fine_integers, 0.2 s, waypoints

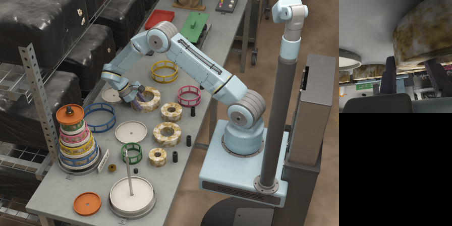R 529 -107 34, -58 0 -82, 0 -100 0, 38. Base. Camera -85 1289 1382, 24 -70 -68, -95 -30 -3
52850,-10703,3393,29932,-35,-9531,3799,0,0,0

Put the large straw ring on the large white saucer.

52820,-10696,3386,29933,-35,-9530,2200,1,0,2
